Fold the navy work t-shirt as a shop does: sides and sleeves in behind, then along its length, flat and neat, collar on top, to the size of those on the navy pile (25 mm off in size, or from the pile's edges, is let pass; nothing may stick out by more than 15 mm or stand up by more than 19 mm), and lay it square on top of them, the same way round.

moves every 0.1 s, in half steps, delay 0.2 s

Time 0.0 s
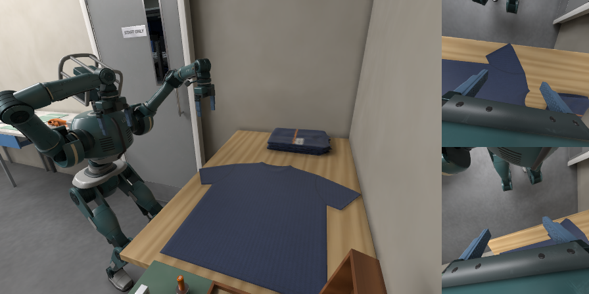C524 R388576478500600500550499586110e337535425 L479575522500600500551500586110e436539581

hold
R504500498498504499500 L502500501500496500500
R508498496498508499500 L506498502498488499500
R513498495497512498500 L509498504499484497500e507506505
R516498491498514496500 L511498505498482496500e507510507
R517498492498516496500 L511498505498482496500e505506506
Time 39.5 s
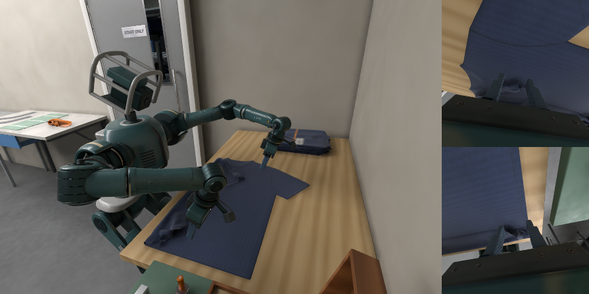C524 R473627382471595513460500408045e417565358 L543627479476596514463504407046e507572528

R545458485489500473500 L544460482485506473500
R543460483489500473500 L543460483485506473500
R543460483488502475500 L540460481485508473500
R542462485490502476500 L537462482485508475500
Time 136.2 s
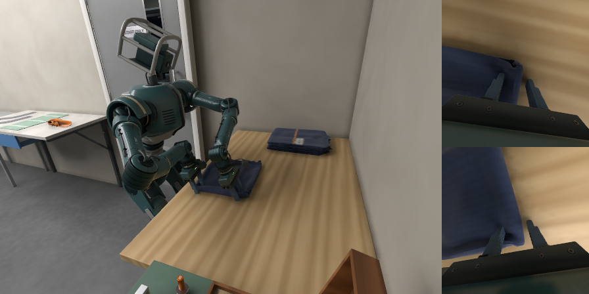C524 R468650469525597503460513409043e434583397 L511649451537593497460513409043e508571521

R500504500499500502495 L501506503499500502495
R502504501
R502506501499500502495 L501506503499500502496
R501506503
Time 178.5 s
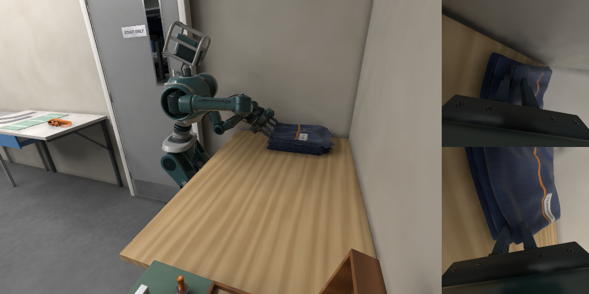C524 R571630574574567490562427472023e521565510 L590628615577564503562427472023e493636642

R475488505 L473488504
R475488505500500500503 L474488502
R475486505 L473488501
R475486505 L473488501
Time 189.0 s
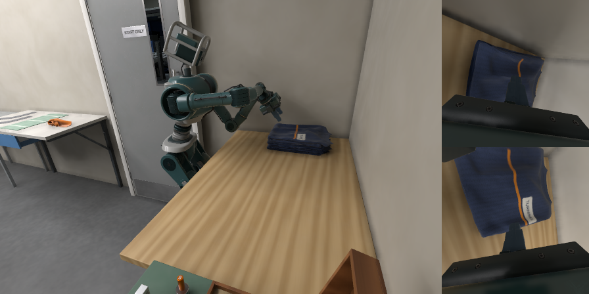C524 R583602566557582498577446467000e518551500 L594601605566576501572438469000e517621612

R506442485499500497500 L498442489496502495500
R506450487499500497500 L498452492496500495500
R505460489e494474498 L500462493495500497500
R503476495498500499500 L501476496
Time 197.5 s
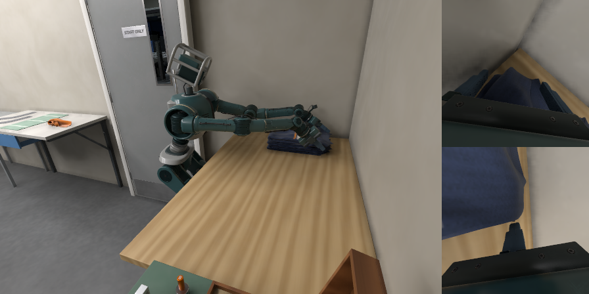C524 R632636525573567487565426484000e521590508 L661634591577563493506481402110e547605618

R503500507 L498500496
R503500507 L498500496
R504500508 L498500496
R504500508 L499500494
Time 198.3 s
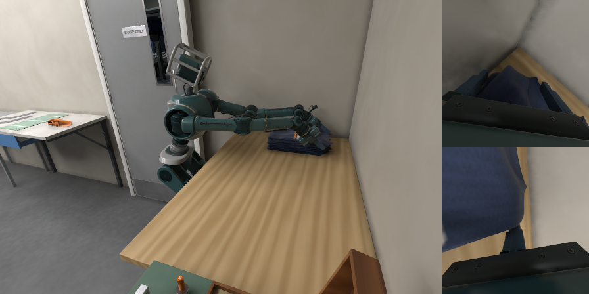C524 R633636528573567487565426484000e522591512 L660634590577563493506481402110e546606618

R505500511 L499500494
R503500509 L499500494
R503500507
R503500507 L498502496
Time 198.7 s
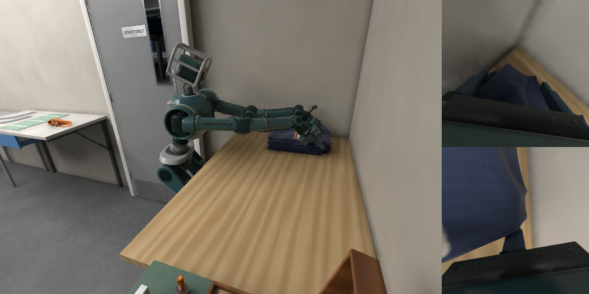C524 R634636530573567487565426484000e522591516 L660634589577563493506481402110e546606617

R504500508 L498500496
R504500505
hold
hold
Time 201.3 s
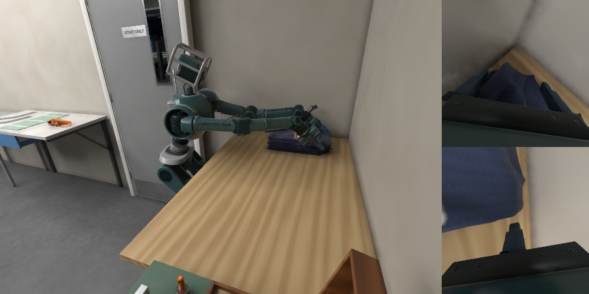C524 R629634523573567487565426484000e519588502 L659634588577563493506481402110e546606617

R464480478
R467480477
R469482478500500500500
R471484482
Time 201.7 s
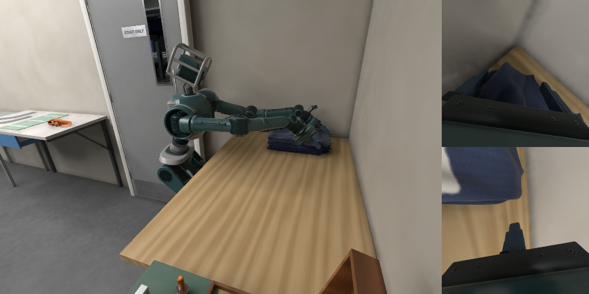C524 R622630519573567487565426484000e515584491 L659634588577563493506481402110e546606617

R476488486
hold
R497498498
hold
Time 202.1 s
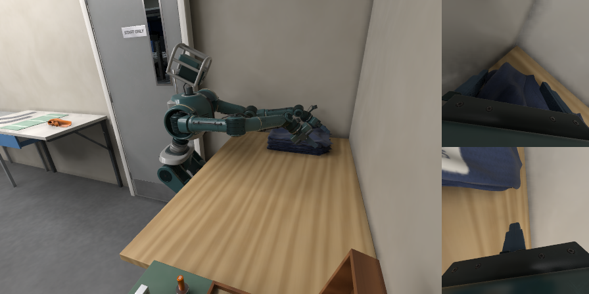C524 R616627515573567487565426484000e512582485 L659633588577563493506481402110e546606617

hold
R497502498504500501510 L502500504
R491502496512498501500 L502498508
R486504495516496501500 L502498511
R485504497516494501508 L502496511
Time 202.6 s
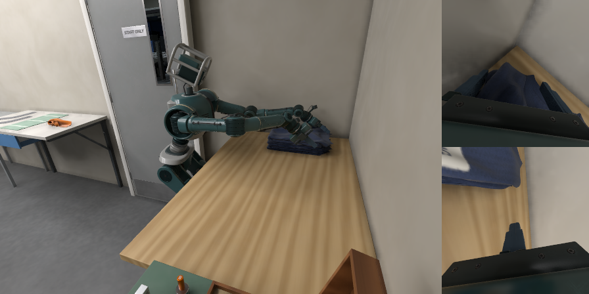C524 R616627515573567489565426482003e511582483 L660634589577563493506481402110e546606617

R482506498518496502500 L502482508
R481506496520496502507 L498468506
R481506496523494501500 L496462502
R480508494525492503508 L496464502
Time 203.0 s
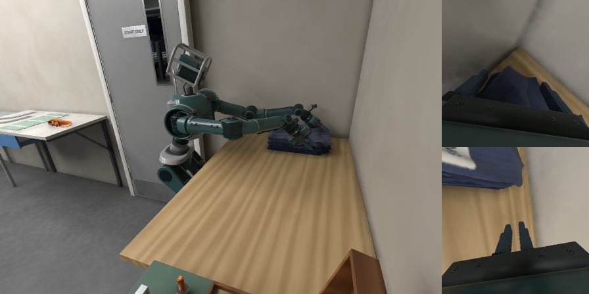C524 R612628514572569502567430474023e507584477 L660630591577563493506481402110e546607619

R477508494527492504500 L491468499502500501500
R477508494527494504508 L484472499
R476506496528494502500 L480472498502500501500
R476508496528492502508 L478468497502500501500
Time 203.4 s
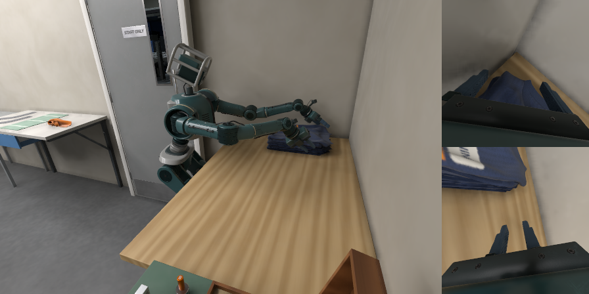C524 R607630513570569518570437465039e501588471 L658623591577563493506481402110e546607619

R475508495529492503500 L475464495503500502500
R476508493529492503508 L472460495503498502500
R476508493527494504500 L469458496
R477506494525494503507 L467456495502498501500
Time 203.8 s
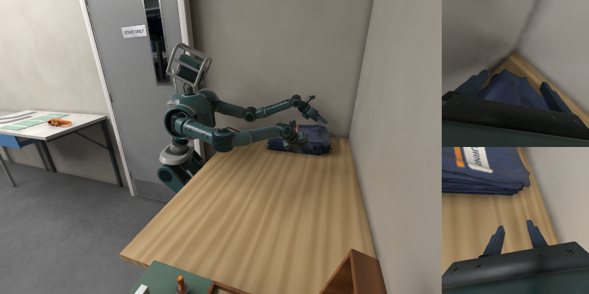C524 R603631512568565534573446458051e495593466 L653617590577564494507483402110e546609620

R477506494525494503500 L469454496503500502500
R479506495525494503506 L469454496502500504500
R480506494525494503500 L469454496
R481506496523494501505 L470458494502498501500
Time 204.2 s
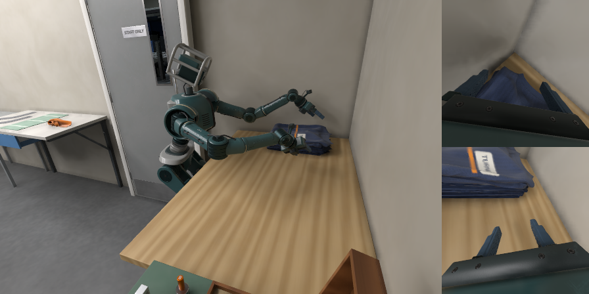C524 R597633511565558550576457451068e490599463 L645606589576565496508485401110e546610620

R483506496520494502500 L473462494503498502500
R485504497518494502504 L476464496e500488486
R485504497516496501500 L480468498e501490488
R488504496514498500500 L482476498502500501500
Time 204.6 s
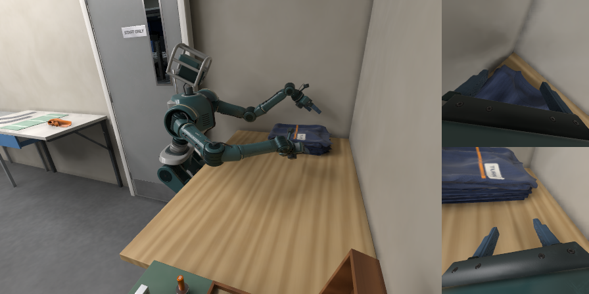C524 R594634510561550561579466449077e486604462 L639598588575566498509486401110e546608618

L491486499
R498500499 L497496501
hold
L500500500
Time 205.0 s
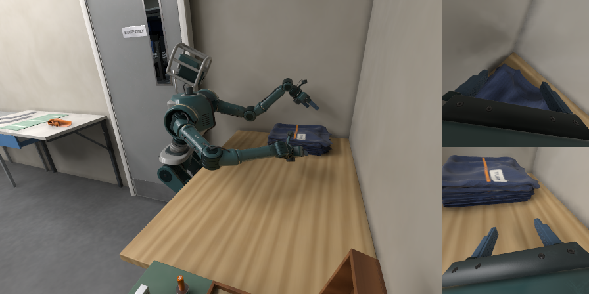C524 R592634509561546564579469447077e485607461 L637594588575567498509487401110e546607617

hold
hold
R498500506503498502494
R498500513508496503485
R498502518511494502500
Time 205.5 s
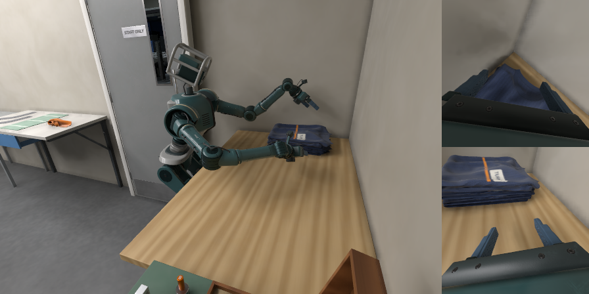C524 R592634510560546566580471447073e485607461 L637594588575567498509487401110e546607617

R496502519513494502483
R495502521515496503500
R497502522517494504485
R496500524517494504500
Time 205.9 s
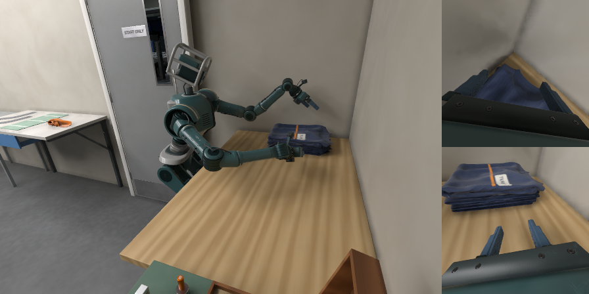C524 R591635514557541571582477448051e486610463 L637594588575567498509487401110e546607617

R496502527518494505484
R494500527518494505500
R494502527518492505486
R495502525517492504500
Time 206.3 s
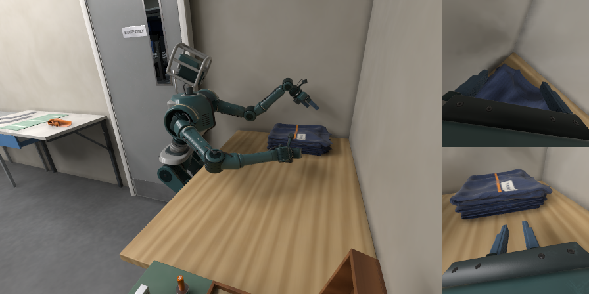C524 R590635520551533579586488450022e487614465 L637594588575567498509487401110e546607617

R496502524517494504491
R497502522515494503500
R498502518512496504493
R498502518512496504500
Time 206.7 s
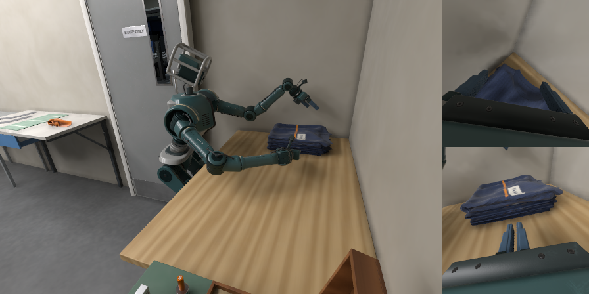C524 R589635525547525585588495453003e489617469 L637594588575567498509487401110e546607617

R497500515511496502500
hold
hold
hold
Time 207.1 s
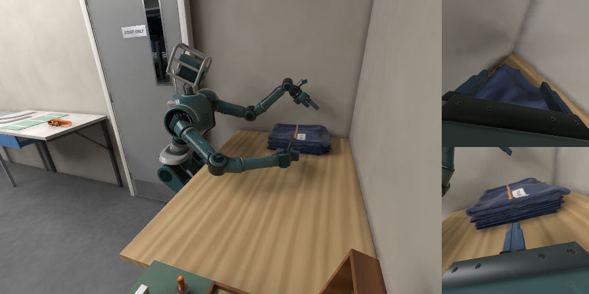C524 R589636527545520587589499455000e490619470 L637594588575567498509487401110e546607617

R504490512
R510476524
R515464535
R518460541e524476507
R521462551
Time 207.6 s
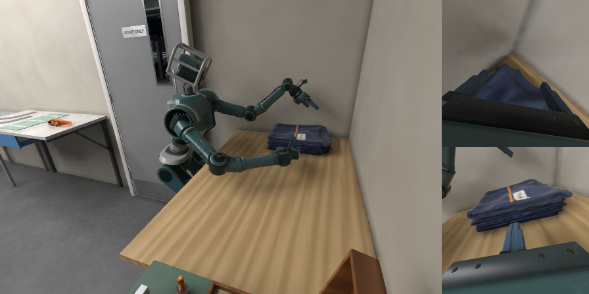C524 R591631531545520587589499455000e492618471 L637594588575567498509487401110e546607617

R524464557
R526474561
R527482563
R526494561
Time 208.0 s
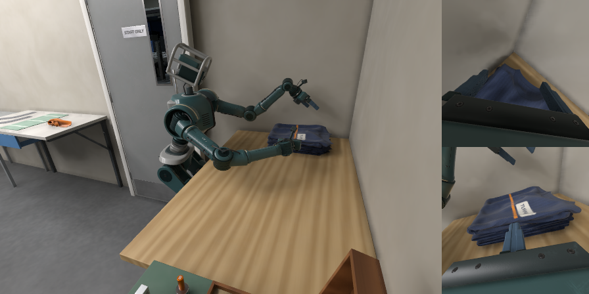C524 R595625541545520587589499455000e498614475 L637594588575567498509487401110e546607617

R526502554
R518514541
R512524528
R507528515
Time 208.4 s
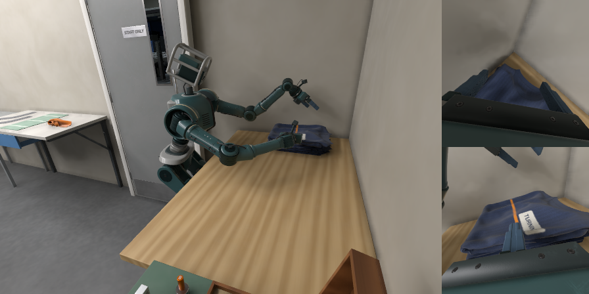C524 R600624554544520587589499455000e505614483 L637594588575567498509487401110e546607617

R503528507
R500524500
R499520497
R499512497
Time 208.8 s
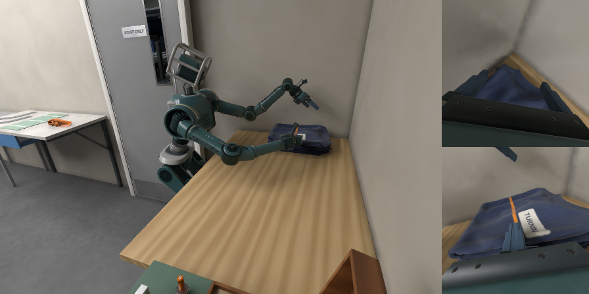C524 R601630556545521587589499455000e505616486 L637594588575567498509487401110e546607617

hold
hold
hold
R498504499
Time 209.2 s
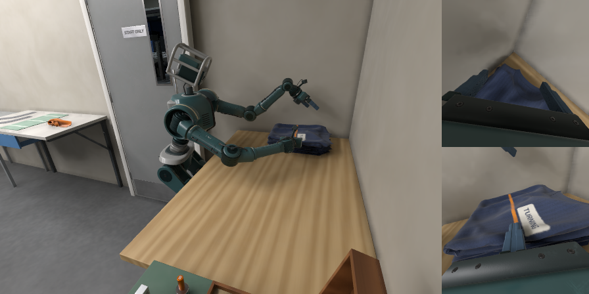C524 R601631556545521587589499455000e505617486 L637594588575567498509487401110e546607617

R498506499502500501511
hold
hold
hold
R500502500500500500511
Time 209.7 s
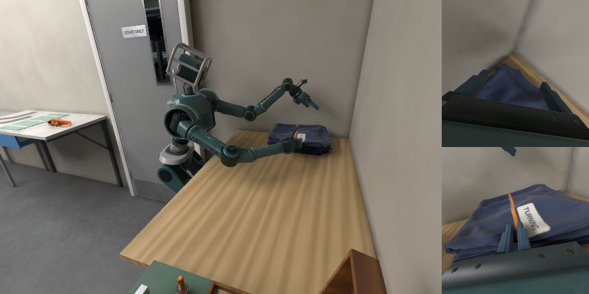C524 R601632556545520587589500455011e505618486 L637594588575567498509487401110e546607617

hold
hold
hold
R500500500497500501511
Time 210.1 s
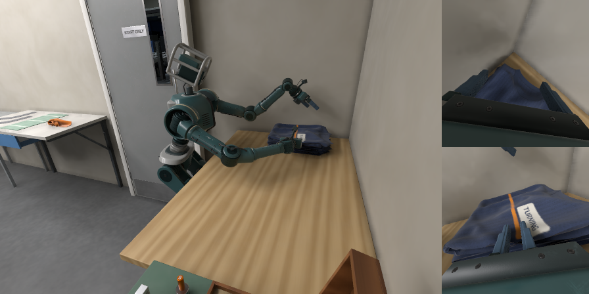C524 R601632556545520587589500455022e505618486 L637594588575567498509487401110e546607617

hold
R501500498500500500500
hold
R502500501500500500512
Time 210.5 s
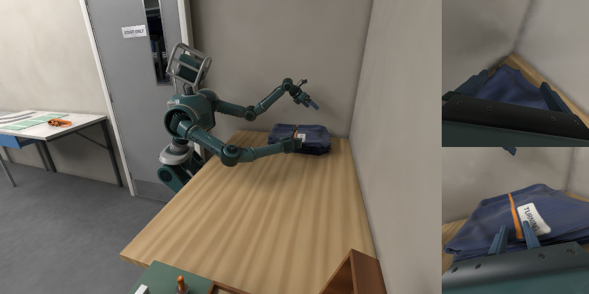C524 R601632556544520587589500455032e505618486 L637594588575567498509487401110e546607617

hold
hold
hold
hold
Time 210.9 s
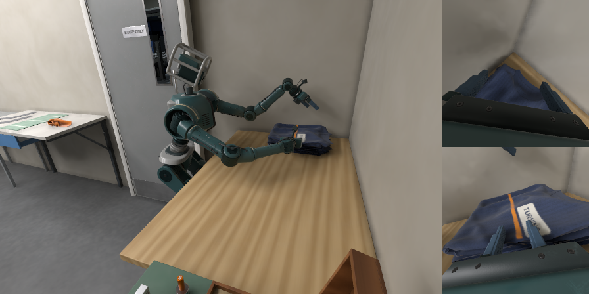C524 R601632556544521587589500455044e505618486 L637594588575567498509487401110e546607617

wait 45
R500502500500500500511
hold
hold
hold
R500500500500500500511
hold
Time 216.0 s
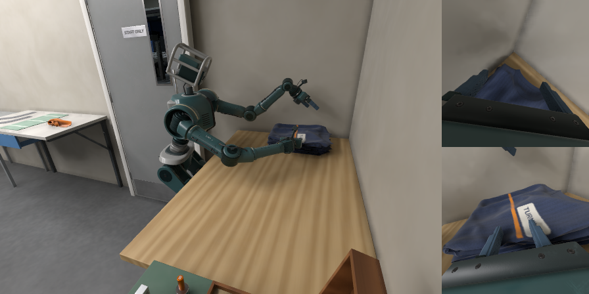C524 R601632556544521587589500455055e505618486 L637594588575567498509487401110e546607617

hold
hold
R501502498500500500511
hold
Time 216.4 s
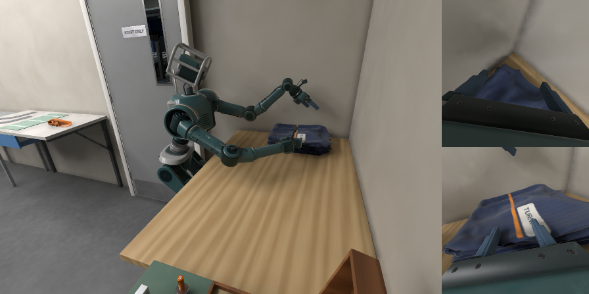C524 R601632556544520587589500455066e505618486 L637594588575567498509487401110e546607617

hold
hold
R500500500500500500511
hold
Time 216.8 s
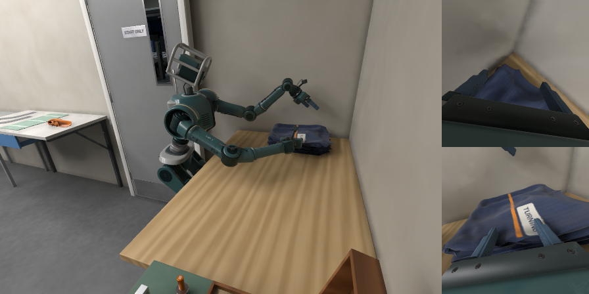C524 R601632556544520587589500455077e505618486 L637594588575567498509487401110e546607617

hold
hold
R500502500500500500511
hold
